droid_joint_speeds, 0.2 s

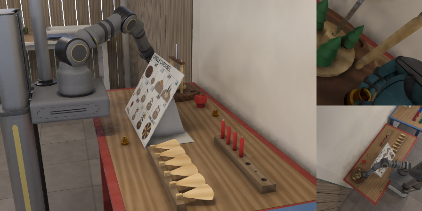R joints -26 63 28 75 -80 56 114, 512 311 59, 0 0 -100, 92 -38 0, 13, tips 13 25 104, 20 51 106, 6 50 105. Torso joints 594. Base. Camera 56 -1379 594, 22 92 -34, 97 -24 -2

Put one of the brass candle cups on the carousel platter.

[-0.02, -0.06, -0.08, 0.18, -0.16, -0.13, 0.30, 1.00, 0.000, 0.000, 0.000, 0.000, 0.000, 0.000, 0.000, 0.000, 0.000, 0.000, 0.000, 0.000, 0.00]
